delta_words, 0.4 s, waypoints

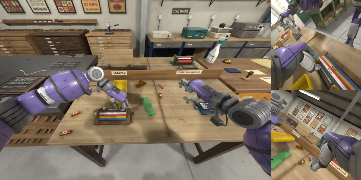R 230 310 327, -25 79 56, -32 -62 72, 28, tips 16 17 107, 16 76 108, 6 43 74, -10 40 66. L -85 418 314, -1 100 0, -97 -1 22, 15, tips 16 -31 124, 24 -61 125, 7 -62 125, -10 -42 56. Base. Head 0 42. Camera 1364, 0 67 74, 100 0 0

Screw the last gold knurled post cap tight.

R right 1 tipaway 0 open 1t500500500i500500500m500500500r500500499 L right 2 near 2 cw 40 close 15t499484495i499504499m500506497r499499499 B500500500
